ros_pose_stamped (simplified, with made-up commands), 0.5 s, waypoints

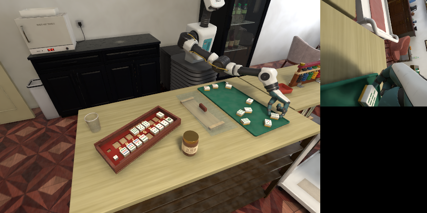R 792 -92 27, 23 -41 -88, 83 56 -4, 24, tips 15 19 124, 15 74 125, 6 44 74, -10 41 66, -22 39 60. Base. Camera 1071 -984 611, -70 39 -60, 50 86 -3
pose: {position: {x: 0.7925, y: -0.0918, z: 0.0271}, orientation: {x: 0.453, y: 0.858, z: -0.132, w: 0.204}}
gripper: {position: 0.0244}
thumb: {thumb_x: 0.0152, thumb_y: 0.0194, thumb_z: 0.1242}
index: {index_x: 0.0154, index_y: 0.0739, index_z: 0.1253}
middle: {middle_x: 0.0060, middle_y: 0.0437, middle_z: 0.0739}
ring: {ring_x: -0.0099, ring_y: 0.0407, ring_z: 0.0656}
little: {little_x: -0.0217, little_y: 0.0387, little_z: 0.0598}
base: {forward: 0.0000, left: 0.0000, turn_left: 0.000}

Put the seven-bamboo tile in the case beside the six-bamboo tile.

pose: {position: {x: 0.7922, y: -0.0943, z: 0.0481}, orientation: {x: 0.455, y: 0.857, z: -0.132, w: 0.204}}
gripper: {position: 0.0063}
thumb: {thumb_x: 0.0157, thumb_y: 0.0298, thumb_z: 0.1225}
index: {index_x: 0.0158, index_y: 0.0629, index_z: 0.1236}
middle: {middle_x: 0.0060, middle_y: 0.0437, middle_z: 0.0719}
ring: {ring_x: -0.0099, ring_y: 0.0407, ring_z: 0.0636}
little: {little_x: -0.0207, little_y: 0.0397, little_z: 0.0578}
base: {forward: 0.0001, left: -0.0001, turn_left: 0.000}
